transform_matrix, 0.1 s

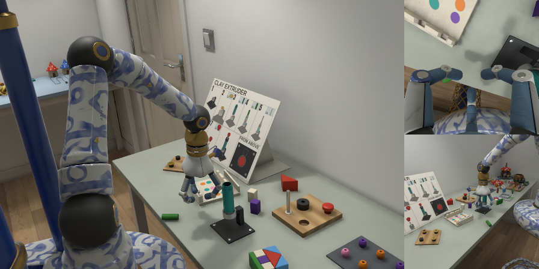R 274 332 873, -8 1 -100, 27 -96 -3, 37, tips 0 -26 132, 23 13 133, -23 13 132. Base. Camera 271 -634 1494, 3 92 -40, 99 -8 -9
matrix: 0.959 0.272 -0.082 0.274 0.274 -0.962 0.011 0.332 -0.076 -0.033 -0.997 0.873; gripper: 0.037; thumb: 0.000 -0.026 0.132; index: 0.023 0.013 0.133; middle: -0.023 0.013 0.132
base: 0.000 0.000 0.000

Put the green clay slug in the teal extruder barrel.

matrix: 0.902 0.402 -0.157 0.263 0.412 -0.911 0.033 0.334 -0.130 -0.095 -0.987 0.872; index: 0.023 0.013 0.132
